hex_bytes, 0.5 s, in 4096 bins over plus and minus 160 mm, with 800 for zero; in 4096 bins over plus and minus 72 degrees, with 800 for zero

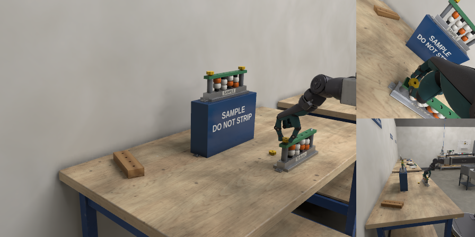R 389 405 1184, 0 100 -1, -73 1 68, 21, tips 15 30 121, 24 64 123, 5 67 123, -8 29 69, -16 30 59. Base. Camera 526, 0 27 96, 100 0 0

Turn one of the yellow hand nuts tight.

7FF81A8027FC807E58EFB7FA7BE82680182080980382280C8028017D77FD80E7F2800800800
